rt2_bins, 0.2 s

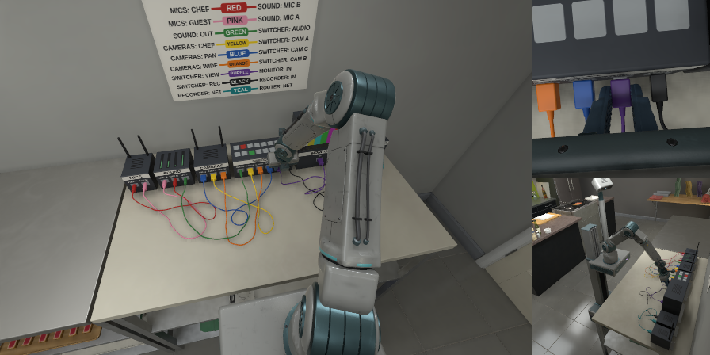R 657 -54 54, 43 -1 -90, -1 -100 1, 20. Base. Camera -1 135 738, 66 -13 -74, -20 -98 0

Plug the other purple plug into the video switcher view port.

0 132 128 127 128 129 128 255 128 128 128
